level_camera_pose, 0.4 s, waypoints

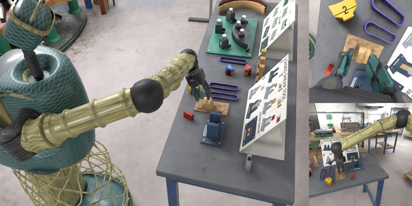R 149 1140 1193, 31 95 -9, 92 -32 -23, 46. Camera 1230, -6 70 71, 100 8 0
R537785548531595491592468477046

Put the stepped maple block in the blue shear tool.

R539792548531595491592468478046
